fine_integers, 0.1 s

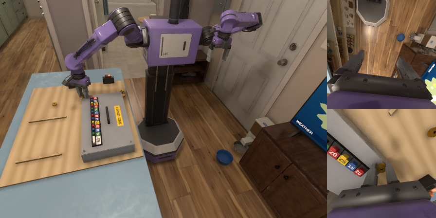R 210 -569 908, 0 0 -100, -51 -86 0, 26. L 301 197 1134, 0 0 -100, 0 100 0, 94. Base. Camera 1115 -430 1562, -70 28 -66, 30 95 9
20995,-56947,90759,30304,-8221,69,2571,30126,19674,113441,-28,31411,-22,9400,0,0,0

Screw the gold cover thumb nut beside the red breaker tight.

20899,-56930,90855,29049,-11905,64,0,30059,19686,113454,-27,31408,-32,9400,2,0,3
